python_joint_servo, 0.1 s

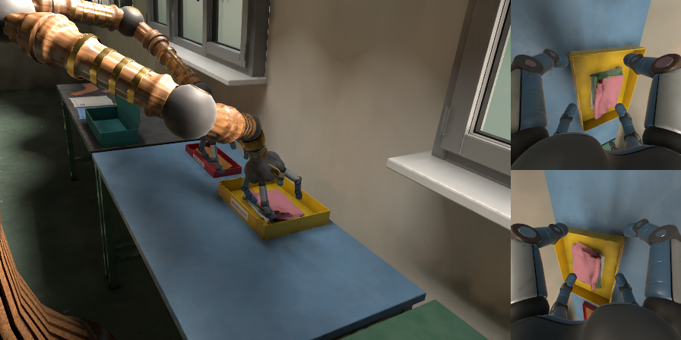R joints 49 71 -110 92 47 -57 -77, 792 -266 164, 42 0 -91, -66 69 -31, 136, tips 0 -78 179, 77 0 179, 0 77 179, -77 0 179. L joints 25 83 -120 91 54 -55 -50, 777 75 178, 40 0 -91, 65 71 29, 136, tips 0 78 179, 77 0 179, 0 -77 179, -77 0 179. Torso joints 548. Base. Camera 93 -1316 808, 46 79 -40, 87 -48 6
right.servo_j([0.860, 1.240, -1.918, 1.599, 0.812, -0.990, -1.349])
right.gripper.move(0.136)
right.move_thumb(0.000, -0.078, 0.179)
right.move_index(0.077, 0.000, 0.179)
right.move_middle(0.000, 0.077, 0.179)
right.move_ring(-0.077, 0.000, 0.179)
left.servo_j([0.437, 1.451, -2.099, 1.583, 0.935, -0.952, -0.873])
left.gripper.move(0.136)
left.move_thumb(0.000, 0.078, 0.179)
left.move_index(0.077, 0.000, 0.179)
left.move_middle(0.000, -0.077, 0.179)
left.move_ring(-0.077, 0.000, 0.179)
torso.move(0.548)
base.move(0.000, 0.000, 0.000)

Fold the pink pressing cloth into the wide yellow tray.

right.servo_j([0.897, 1.265, -1.938, 1.617, 0.851, -0.972, -1.387])
right.gripper.move(0.149)
right.move_thumb(0.000, -0.084, 0.179)
right.move_index(0.084, 0.000, 0.179)
right.move_middle(0.000, 0.084, 0.179)
right.move_ring(-0.084, 0.000, 0.179)
left.servo_j([0.474, 1.468, -2.104, 1.631, 0.957, -0.965, -0.886])
left.gripper.move(0.149)
left.move_thumb(0.000, 0.084, 0.179)
left.move_index(0.084, 0.000, 0.179)
left.move_middle(0.000, -0.084, 0.179)
left.move_ring(-0.085, 0.000, 0.179)
torso.move(0.549)
